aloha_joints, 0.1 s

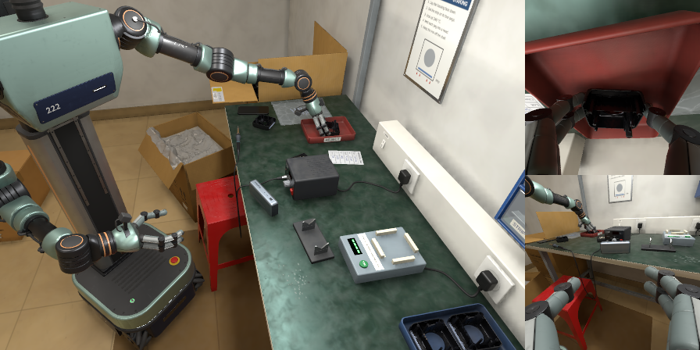R joints -9 4 101 80 -70 7, 439 -45 85, 33 92 -21, 94 -34 0, 90, tips 0 -54 145, 12 53 147, -12 53 147. L joints 34 48 31 45 -52 -103, 528 737 26, 41 23 -88, -50 87 0, 75, tips 0 48 145, 12 -43 147, -12 -44 147. Torso joints 670. Camera 1005 -404 773, -44 63 -64, 82 57 -1
[0.596, 0.833, 0.536, 0.787, -0.901, -1.799, 0.59, 0.000, 0.048, 0.145, 0.012, -0.043, 0.147, -0.012, -0.044, 0.147, -0.159, 0.063, 1.769, 1.388, -1.228, 0.121, 0.71, 0.000, -0.054, 0.145, 0.012, 0.053, 0.147, -0.012, 0.053, 0.147, 0.670]

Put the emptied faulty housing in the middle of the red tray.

[0.592, 0.835, 0.541, 0.787, -0.903, -1.797, 0.61, 0.000, 0.050, 0.145, 0.012, -0.045, 0.147, -0.012, -0.045, 0.147, -0.159, 0.063, 1.770, 1.387, -1.228, 0.121, 0.72, 0.000, -0.055, 0.145, 0.012, 0.053, 0.147, -0.012, 0.054, 0.147, 0.670]
